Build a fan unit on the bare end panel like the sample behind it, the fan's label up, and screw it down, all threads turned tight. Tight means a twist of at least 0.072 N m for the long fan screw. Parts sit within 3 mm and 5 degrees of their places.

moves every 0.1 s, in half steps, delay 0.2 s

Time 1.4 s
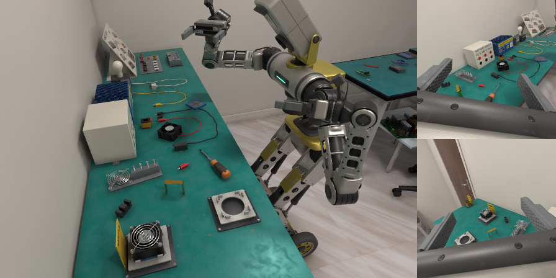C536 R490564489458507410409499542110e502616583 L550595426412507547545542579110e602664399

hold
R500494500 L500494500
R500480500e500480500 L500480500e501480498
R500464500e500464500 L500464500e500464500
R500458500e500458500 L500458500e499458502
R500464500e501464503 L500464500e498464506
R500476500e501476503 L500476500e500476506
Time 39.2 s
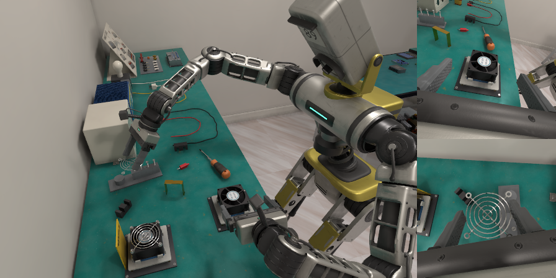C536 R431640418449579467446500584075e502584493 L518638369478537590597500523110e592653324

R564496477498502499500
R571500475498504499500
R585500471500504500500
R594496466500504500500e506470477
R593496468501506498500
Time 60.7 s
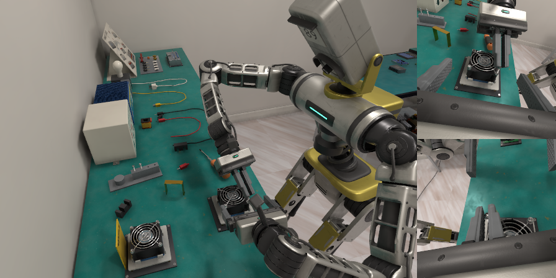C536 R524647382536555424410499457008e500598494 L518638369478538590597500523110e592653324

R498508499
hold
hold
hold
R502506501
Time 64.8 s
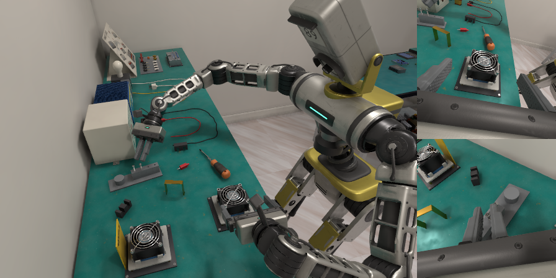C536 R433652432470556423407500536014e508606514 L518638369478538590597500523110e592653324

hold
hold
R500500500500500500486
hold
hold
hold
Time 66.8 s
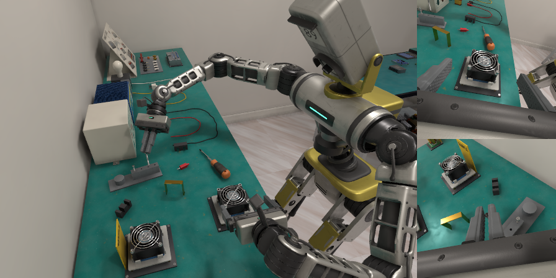C536 R445637425480556420403500524008e509598517 L518638369478537590597500523110e592653324

R597492450500468500500
R599492450500468500500
R599492450500466500500
R598492452500466500500
R596492452498468499500
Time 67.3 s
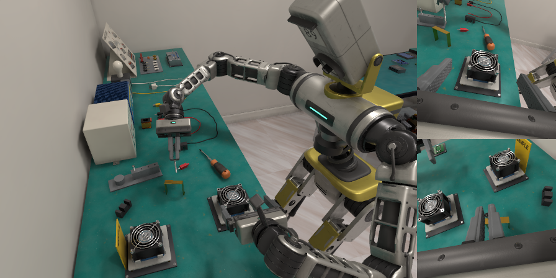C536 R471635411505556417400499494008e509598516 L518638369478537590597500523110e592653324

R593492453498468499500e485492470
R588498457501470498500
R575502464501474498500
R547516478500484500500
R520526492500494500500
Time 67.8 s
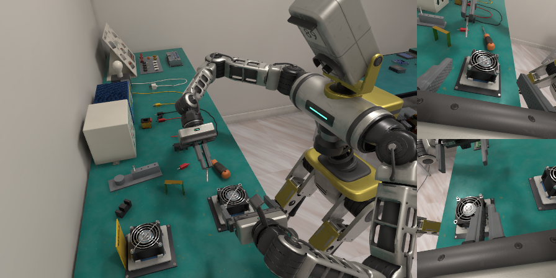C536 R496633399529556422407500464008e505597509 L518638369478537590597500523110e592653324

R504520499500498500500
hold
hold
hold
R498502499
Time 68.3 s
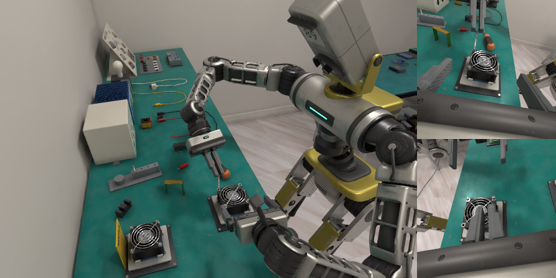C536 R503637396536556425410500457008e504599506 L518638369478537590597500523110e592653324

hold
R500506500
R500508500
R500508500
R500506500
R500506500
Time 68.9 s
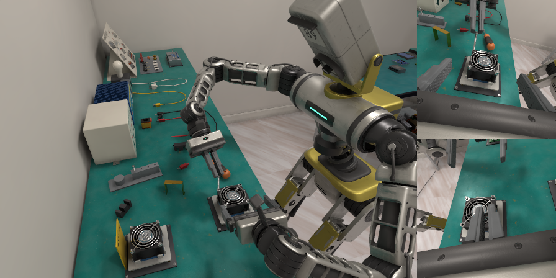C536 R503638396536556425410500457008e504599505 L518638369478538590597500523110e592653324

R500508500
hold
hold
hold
R500508500
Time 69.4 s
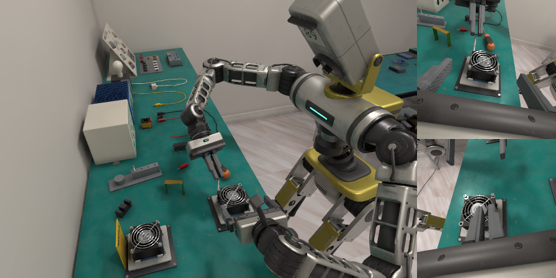C536 R503640396535556425410500457008e504600505 L518638369478538590597500523110e592653324

R500518500
R500526500
R500528500
R502528501
R500524500
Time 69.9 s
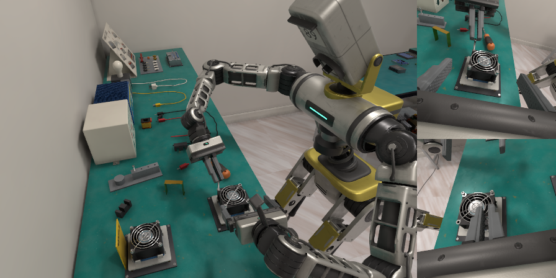C536 R503644396535556425410500457008e503602505 L518638369478538590597500523110e592653324

R500518500
R500514500
hold
hold
hold
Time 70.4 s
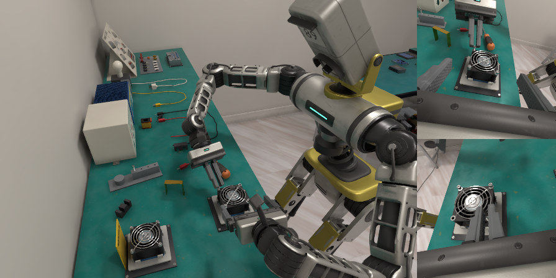C536 R503649396535556425410500457008e503605505 L518638369478538590597500523110e592653324

R499506502
R499512502500500500510
R500508500500500500506
hold
R500500500
hold
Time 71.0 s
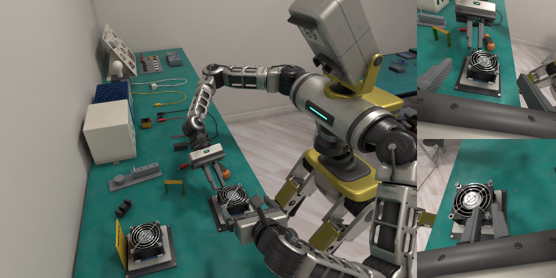C536 R503651396535556425410500457014e503606505 L518638369478538590597500523110e592653324

hold
R499498502
R494484506500502500500
R480472515500506500500
R446480529500516500500
R415494539500526500500e515494532
R398502546500532500500e513492530
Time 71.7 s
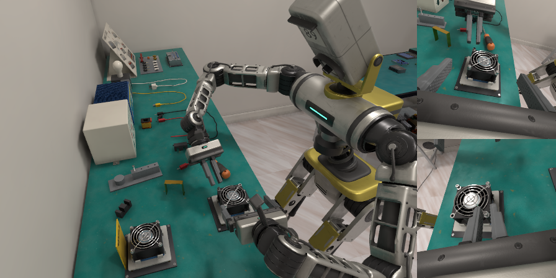C536 R500647398533556424408500460014e504604506 L518638369478537590597500523110e592653324

R393504549500534500500
R391504550500534500500
R391502550500534500500
R393504549500534500500
R393504549500534500500
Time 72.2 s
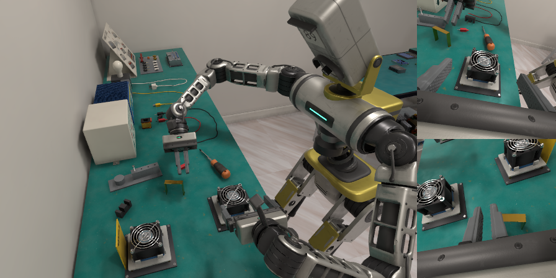C536 R472648411509556418401500489014e508604514 L518638369478537590597500523110e592654323

R393506551500534500500
R393504551500534500500
R395502550500534500500
R402502548501532503500e489494482
R424504538501524503500
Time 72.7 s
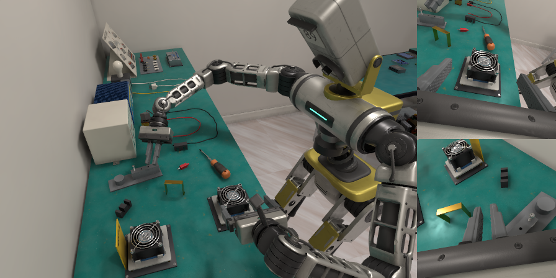C536 R442649425483556419402501521014e508605514 L518638369478538590597500523110e592654323

R449502525500516500500
R475504513500510500500
R491498503
hold
R500500500
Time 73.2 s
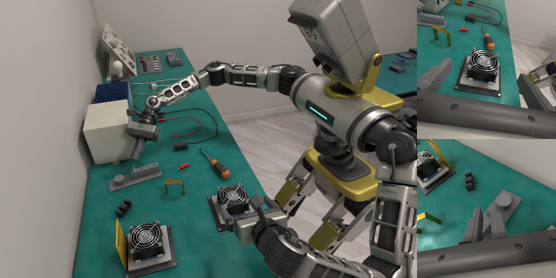C536 R428649432469556423407500537014e506605510 L518638369478538590597500523110e592653324

hold
hold
R499510489
R498520480
R497524482
